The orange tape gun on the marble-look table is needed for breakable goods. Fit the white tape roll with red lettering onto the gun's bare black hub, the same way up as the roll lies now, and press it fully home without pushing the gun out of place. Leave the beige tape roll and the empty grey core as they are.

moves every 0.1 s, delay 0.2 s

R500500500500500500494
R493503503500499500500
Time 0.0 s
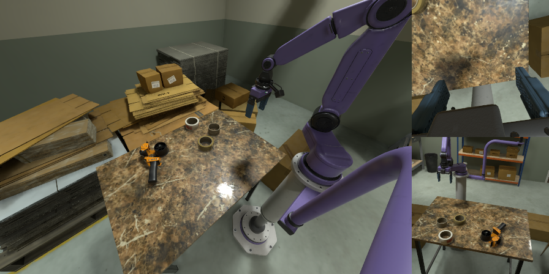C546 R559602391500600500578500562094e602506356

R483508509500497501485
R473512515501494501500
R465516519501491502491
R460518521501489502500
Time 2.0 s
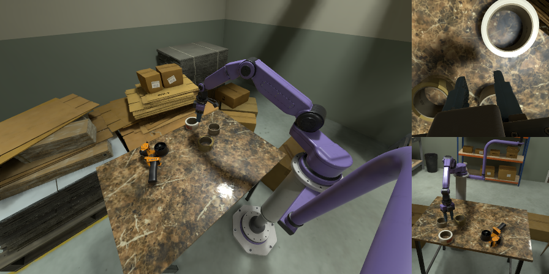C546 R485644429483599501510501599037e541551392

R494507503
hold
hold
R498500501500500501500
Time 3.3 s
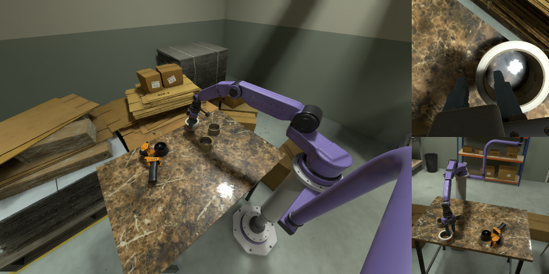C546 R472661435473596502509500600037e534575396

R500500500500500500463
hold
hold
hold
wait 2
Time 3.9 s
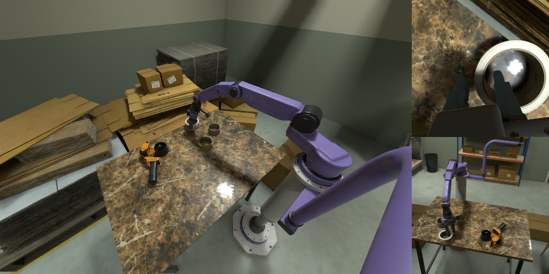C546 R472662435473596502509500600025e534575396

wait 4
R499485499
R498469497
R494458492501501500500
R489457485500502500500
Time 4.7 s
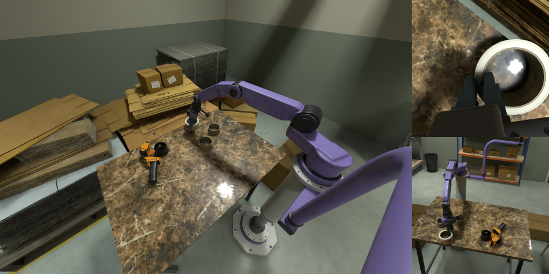C546 R472659434473596502509501600014e534573395

R480466474500503500500
R474480465500503500500
R470492459500503500500
R469500459500503500500e481502476
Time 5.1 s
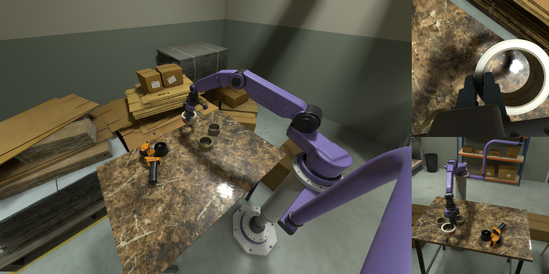C546 R467642428473596503512500599014e533560390

R468502459501503500500e481506476
R470503460501503500500
R474502464
R480501472500501501500
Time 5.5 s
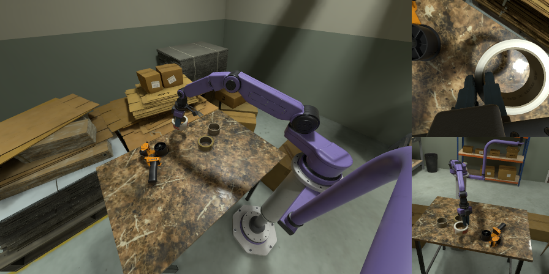C546 R453641410473596505517500599014e524559380

R489500486
R496500496
hold
R500500500
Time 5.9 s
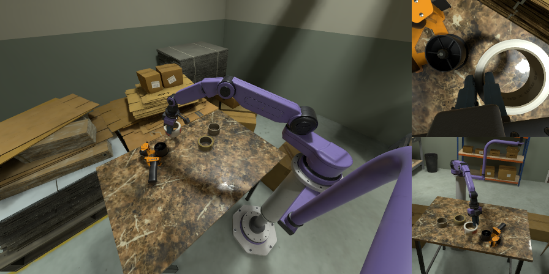C546 R445642397473596505519500598014e518561372

R499500498
R492500489
R484500477
R478501467500500499500
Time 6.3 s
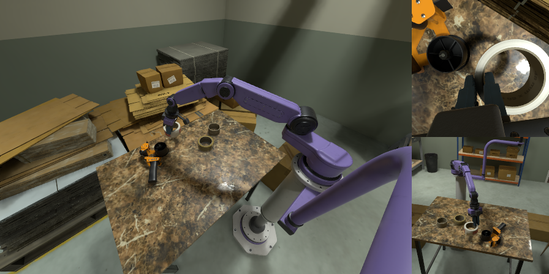C546 R444642397472596505519500598014e518561372

R475501463
R475500464
R478501468
R484504477
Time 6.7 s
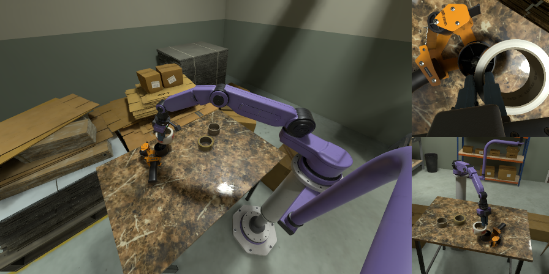C546 R434643382473596505519500598014e512564364

R490507486
R495510494
R498512497
R499513500
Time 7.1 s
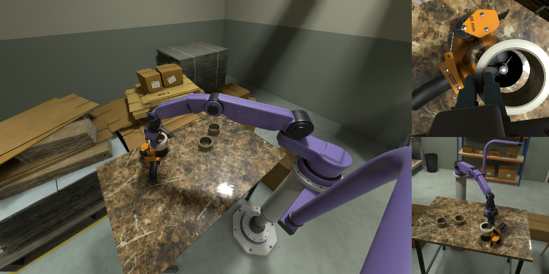C546 R428645373473596505519500598014e506569357

R500513500
R500514500
R500514500
R500513500
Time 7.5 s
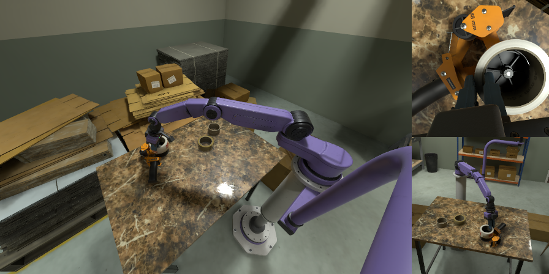C546 R428651373473596505519500598014e505573356

R500512500
R500508500
hold
hold
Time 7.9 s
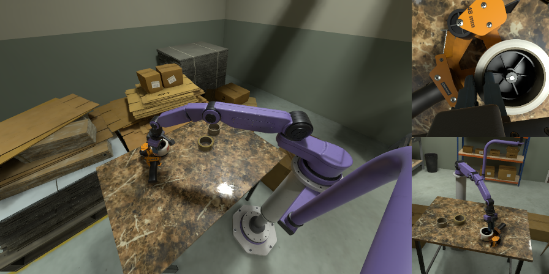C546 R428657373473596505519500598014e505578356

hold
R500499500500500500510
R500500500500500500509
hold
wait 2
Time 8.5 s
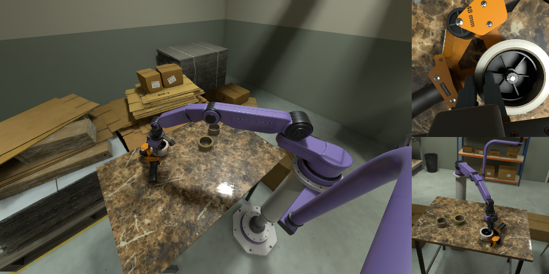C546 R428657373473596505519500598023e505578356

R500500500
R500496501500500500540
R500491502500500501540
R500489504500500501540e504495504
R500491508500500501540
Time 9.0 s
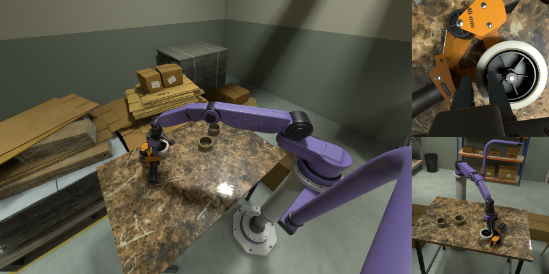C546 R428656373473596505519500598023e505578356

R499494513500500501524
R499497515501500502500
R499500514
R499502514500500501500
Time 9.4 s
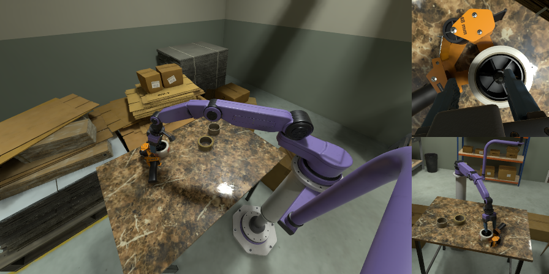C546 R427652378471596505519500598063e506576358

R499505512500500501500
R500510509
R500512505
R500513502
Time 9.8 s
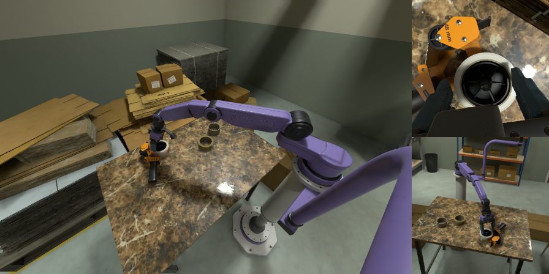C546 R427654383469595506519500598083e506579361

R499512499
R500514500
R501517500
hold
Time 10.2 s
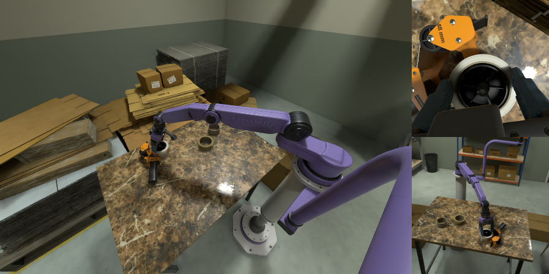C546 R427657384469595506519500598083e506583361

hold
hold
R503500499
R504482499500500500511
R507461499
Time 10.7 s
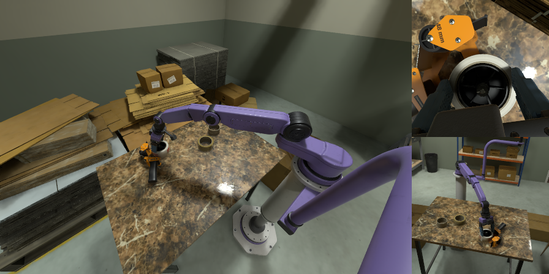C546 R426657384469595506519500598083e505584361

R512452498e515453505
R516458497
R516468496
R510483498
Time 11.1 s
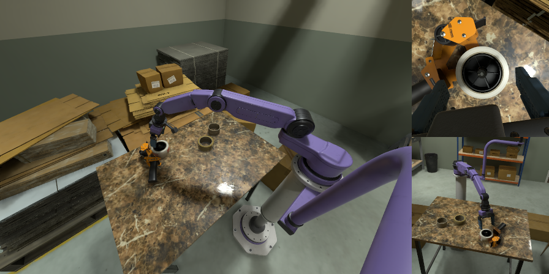C546 R431641383469595506519500598094e510569363

R503494499
hold
R500500500
hold
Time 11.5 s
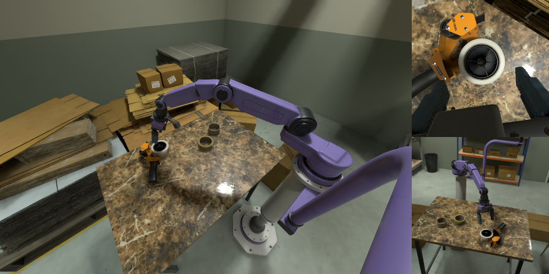C546 R434635382469595506519500598094e514559363

hold
hold
hold
hold
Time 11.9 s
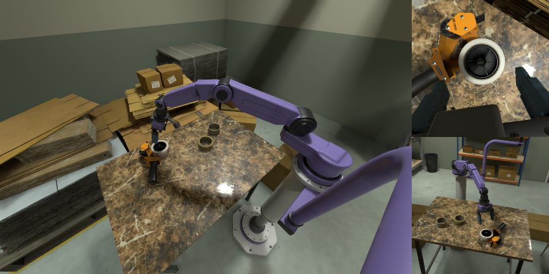C546 R434635382469595506519500598094e514559363

hold
hold
hold
hold
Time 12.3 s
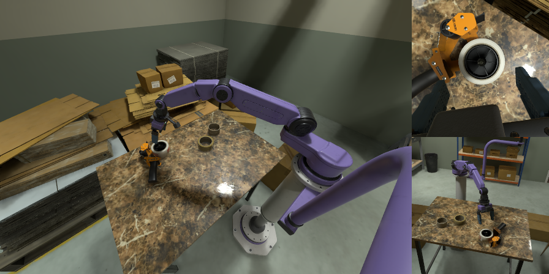C546 R434635382469595506519500598094e514559363

done
